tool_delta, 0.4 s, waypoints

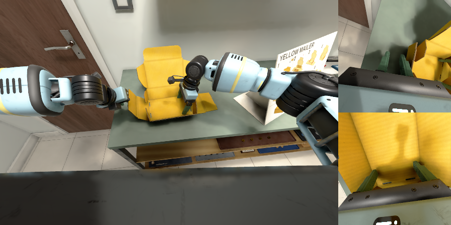R 66 453 368, -19 98 -3, -18 0 98, 98. L -204 403 339, 12 85 52, 95 -24 18, 28. Base. Head -1 55. Camera 470, 0 82 57, 100 0 0

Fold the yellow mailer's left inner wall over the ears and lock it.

R497499519500501501501 L505556494499500500500 B500500500 E500499
